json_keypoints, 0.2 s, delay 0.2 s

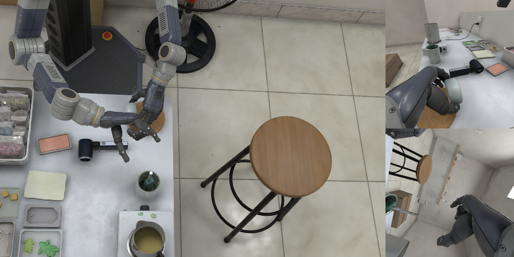R 607 -329 290, 94 -15 -31, 20 98 10, 59, tips 15 -4 124, 15 97 125, 6 43 74, -10 40 66, -22 39 60. L 450 -193 65, -30 -48 -82, -78 62 -7, 62, tips 15 -10 125, 21 -87 126, 4 -87 125, -12 -81 122, -28 -83 109. Camera 873 -707 1560, -15 38 -91, 72 68 16
{"right": {"points": [494.1, -310.4, 327.7, 598.8, -367.5, 286.1, 614.3, -290.3, 294.3], "thumb": [15.5, -4.0, 124.3], "index": [15.1, 97.1, 125.4], "middle": [6.4, 43.3, 73.8], "ring": [-9.9, 39.9, 65.8], "little": [-21.6, 39.0, 59.9]}, "left": {"points": [486.8, -135.5, 163.5, 418.1, -167.6, 61.8, 482.3, -218.6, 67.7], "thumb": [14.8, -9.7, 124.6], "index": [20.9, -86.8, 125.5], "middle": [4.0, -86.9, 125.4], "ring": [-12.4, -80.9, 121.6], "little": [-27.6, -83.2, 109.2]}}

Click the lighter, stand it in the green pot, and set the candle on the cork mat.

{"right": {"points": [494.0, -310.3, 327.8, 598.8, -367.4, 286.2, 614.2, -290.2, 294.4], "thumb": [15.6, -3.9, 124.3], "index": [15.2, 97.2, 125.4], "middle": [6.4, 43.3, 73.9], "ring": [-9.9, 39.9, 65.9], "little": [-21.4, 39.0, 59.9]}, "left": {"points": [505.8, -110.6, 136.8, 429.2, -164.7, 54.6, 482.4, -205.4, 59.4], "thumb": [16.6, -32.7, 121.5], "index": [21.4, -72.9, 125.4], "middle": [4.1, -77.4, 124.2], "ring": [-12.4, -80.7, 121.6], "little": [-27.5, -83.1, 109.2]}}
